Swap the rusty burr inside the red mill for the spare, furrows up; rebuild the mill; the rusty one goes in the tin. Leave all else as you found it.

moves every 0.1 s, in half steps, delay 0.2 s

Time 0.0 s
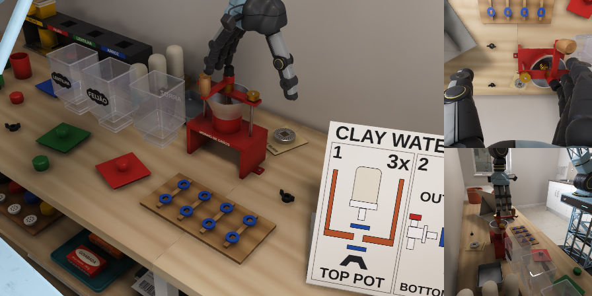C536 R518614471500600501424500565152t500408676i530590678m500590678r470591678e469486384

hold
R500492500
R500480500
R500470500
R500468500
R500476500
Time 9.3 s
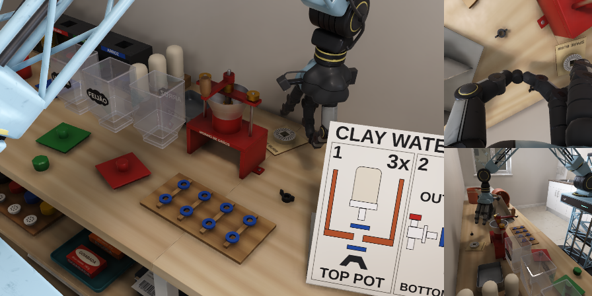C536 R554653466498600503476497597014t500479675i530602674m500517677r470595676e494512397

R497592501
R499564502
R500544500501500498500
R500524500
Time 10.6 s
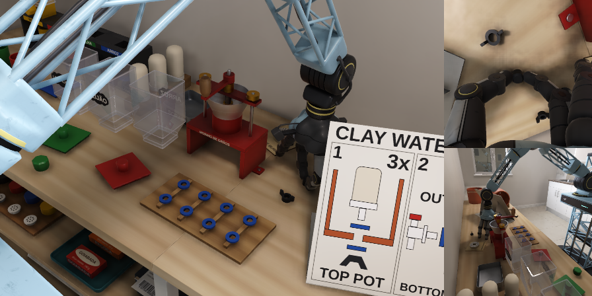C536 R554676466499600503476497597017t500478675i530603673m500519679r470595676e500525403

R500498500t500496500i500504498m500503499r500505498
R500494500t500491500i500512492m500508499r500514493
R500472500t500485500i500516489m500513499r500520489
R497444501t500486500i500511492m500513500r500518489
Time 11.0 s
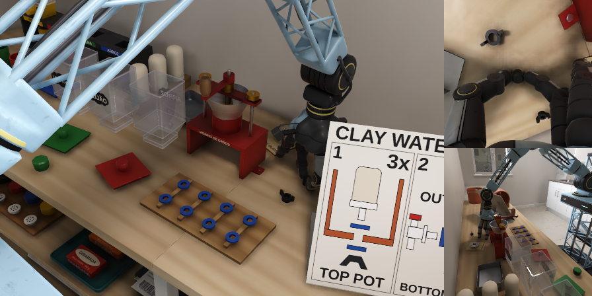C536 R554676466499600503476497597020t500477675i530602674m500521678r470596675e500525403

R494408504t500489501i500514489m500510501r500513490
R486384507t500495501i500510492r500507494e455432478
R474368514i500509492r500505496
R460368521m500501500r500504497
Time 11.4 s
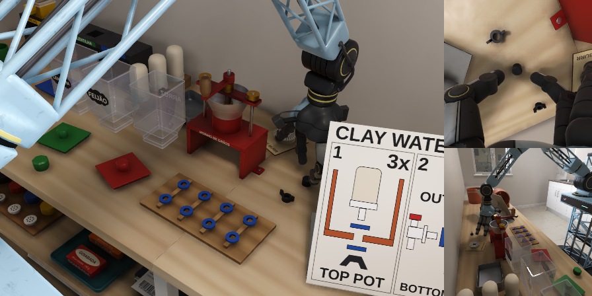C536 R553665466499600503476496597048t500463675i530615665m500534678r470617663e497518400

R447374531i500502498r500505496
R435382536i500505496r500505496
R421392543r500504496
R413400546499494502500i500503497
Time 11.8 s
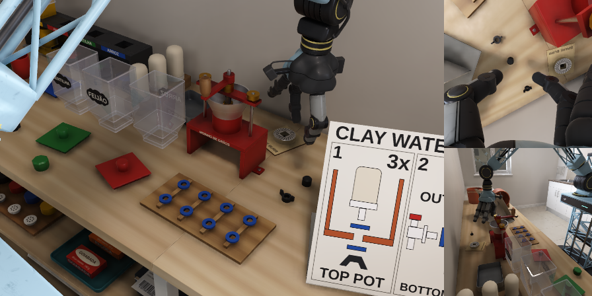C536 R544636471499600504476496597052t500461676i530621660m500536678r470621660e481500395

R406414552497464501500r500504497
R401426554496432498500r500503497
R397448557496412498500r500504496
R404466553496412498500r500502498
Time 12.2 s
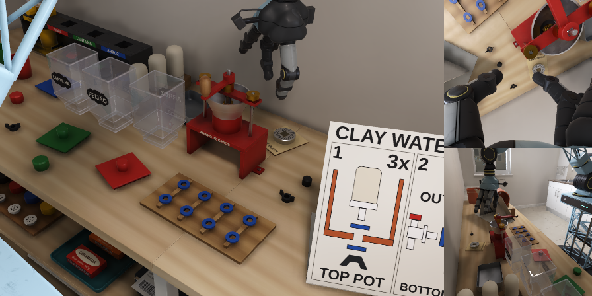C536 R528618479499600503467497594052t500461676i530625657m500536678r470621660e472493393

R430496538496436500500r500501499
R456518524498464499500
R482520510500486500500
R495508502
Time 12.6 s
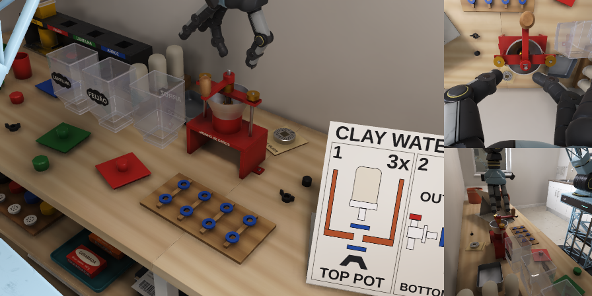C536 R508611490500600500419500559052t500461676i530625657m500536678r470625657e467492395

hold
hold
R499520502503502499500t500502500m500498500
R499540502505502498500t500505500m500495500
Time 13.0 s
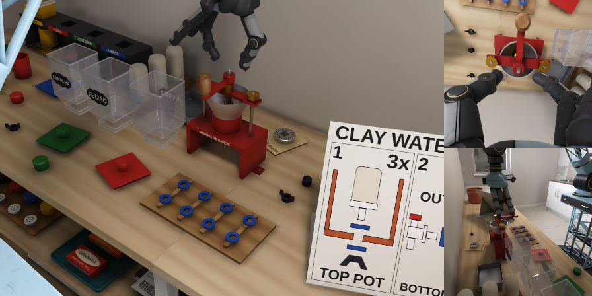C536 R507613491500600500417500556052t500461676i530625657m500536678r470625657e467492395

R500550500t500505500
R500544500503502499500t500505500m500495500
R498528499t500506500m500495500
Rt500506500m500495500
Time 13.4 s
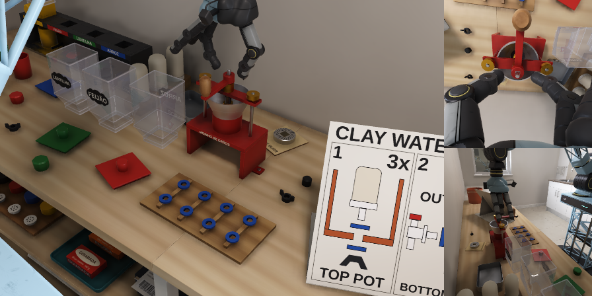C536 R507621491501600502418500557044t500464676i530625657m500532678r470625657e469494397

Rt500505500m500495500
Rt500505500m500495500
Rt500505500m500495500
Rt500505500m500495500
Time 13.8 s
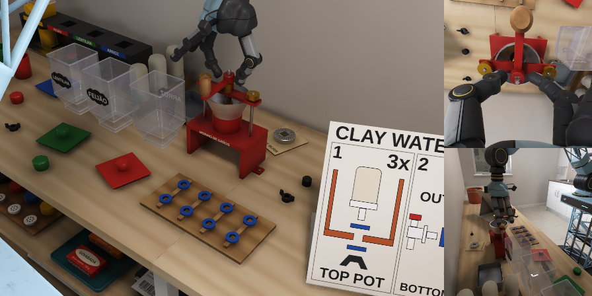C536 R507623491501600503418500558034t500470676i530625657m500527678r470625657e469494397

Rt500505500m500495500
Rt500505500m500495500
Rt500501500m500499500
Rt500510496i500497503m500484494r500497503
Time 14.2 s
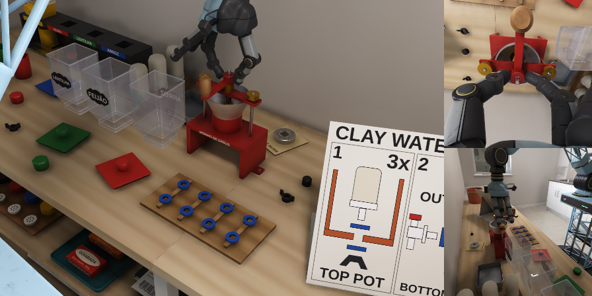C536 R507623491501600503418500558023t500475676i530625657m500522678r470625657e469494397

Rt500521491i500493506m500469485r500493506
Rt500528486m500459477r500493506
Rt500527487i500492506r500492506
Rt500527488i500492506m500460478r500492506
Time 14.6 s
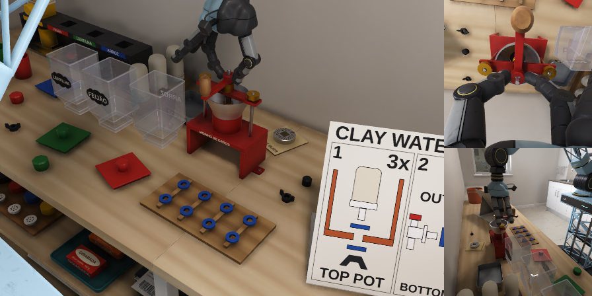C536 R507623491501600503418500558019t500477675i530619662m500520677r470619661e469494397

Ri500492506r500492506
Ri500492505r500492505
R500496500i500492505r500492505
Ri500492505r500492505
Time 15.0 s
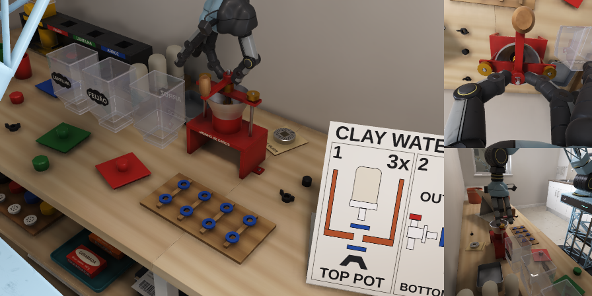C536 R507623491501600503418500558019t500478675i530611668m500520677r470611668e469494397

Ri500492505r500492505
Ri500492504r500492505
hold
hold
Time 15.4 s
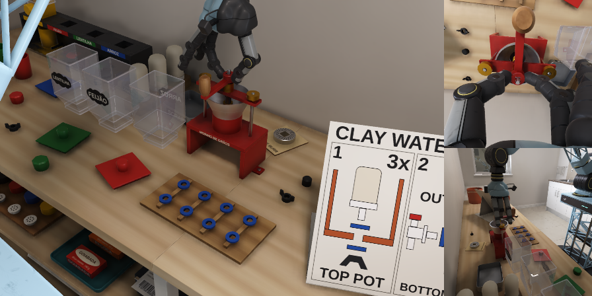C536 R507623491501600503418500558019t500478675i530601674m500520677r470601674e469494397

R502484501i500496502m500459478r500499500
R502468501
R500458500
R502462501r500498500
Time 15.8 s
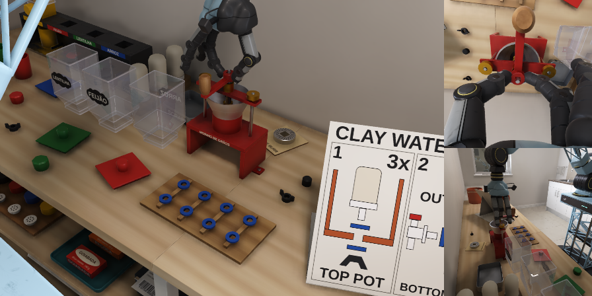C536 R507620491501600503418500558019t500478675i530596676m500520677r470598675e468493396

R509464500
R522464501r500497501
R551476503
R581494506499502502500
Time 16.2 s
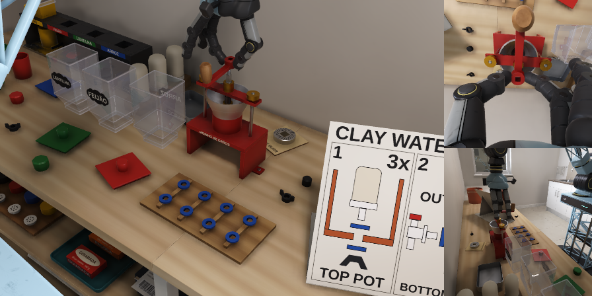C536 R508613491502600503418500557018t500478675i530595677m500520677r470596676e467491394

R610516504497506503500
R624534497497508503500
R626550484497508503500
R620562473498506504500
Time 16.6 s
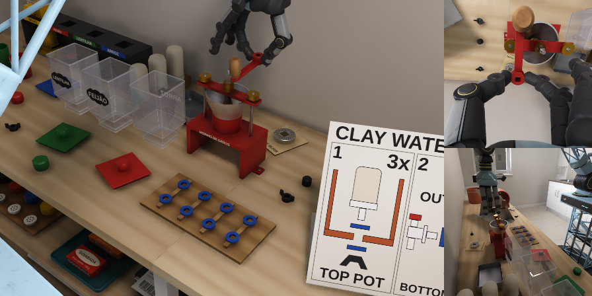C536 R529614492500600501420499560018t500478675i530595677m500520677r470595676e478500398

R610570462498506504500
R599580451498508504500
R589588444499508502500
R579596442499506502500
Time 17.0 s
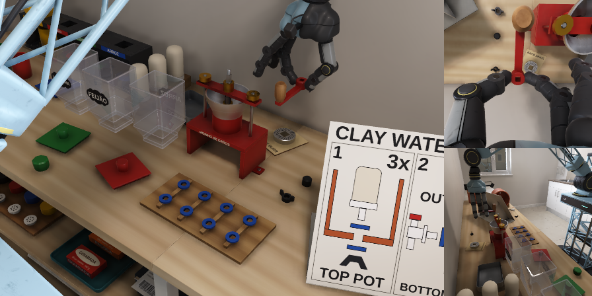C536 R552629485497600499423498564018t500478675i530595677m500520677r470595676e493513399

R567604445497506501500
R556612449497508503500
R542616460498506504500
R532616468499506502500
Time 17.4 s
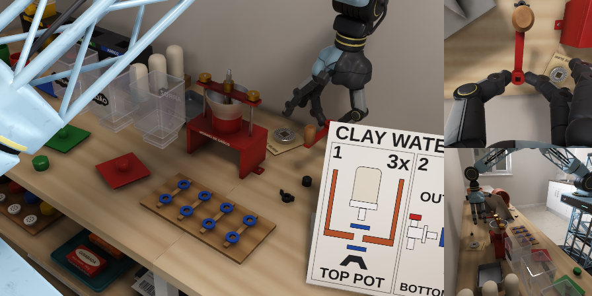C536 R567650473494600498427497568018t500478675i530595677m500520677r470595676e504525398

R517600481
R506576492
R502550496500500500500
R501536498
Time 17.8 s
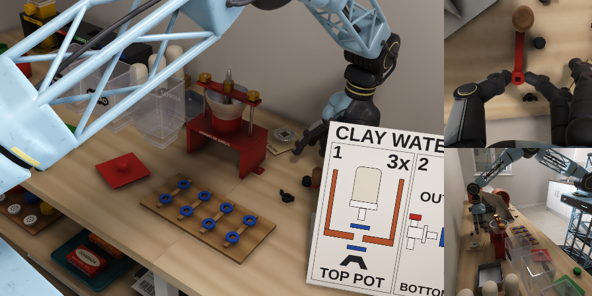C536 R571669469493600498429497570018t500478675i530595677m500520677r470594676e510535399

R502518501
hold
hold
hold
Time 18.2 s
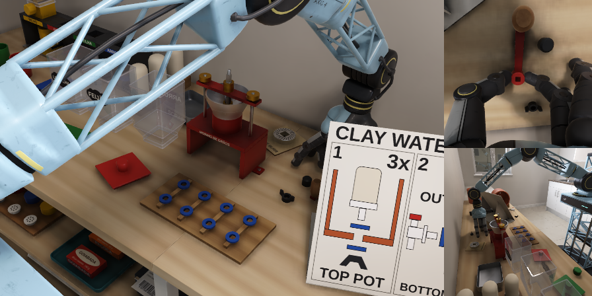C536 R571676469493600498429497570018t500478675i530595677m500520677r470594676e512541401

Rt500520492m500468484
R498498499t500507498m500488496
Rt500499500m500500501
R501498498m500501500
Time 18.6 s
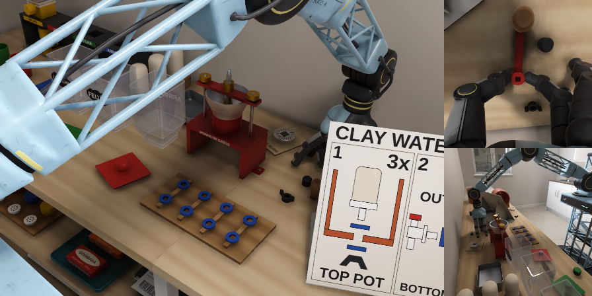C536 R571676469493600498429497570019t500477675i530595677m500520678r470594676e512540401

Rt500499500
R500498500m500500499
R500496500t500498499m500502499
R500492500t500493500i500510495m500507500r500510495
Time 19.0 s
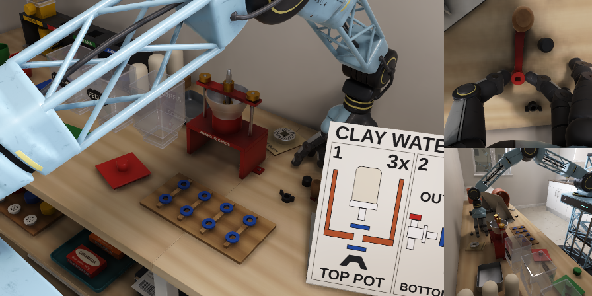C536 R571675469493600498429497570024t500475675i530595677m500522678r470594676e512540400

R500476500t500487500i500517491m500512500r500517491
R497456501t500486500i500521487m500513500r500517491
R492424503501508498500t500487500i500519487m500512500r500516489e474448495
R483402503501516498500i500513490m500508500r500514489
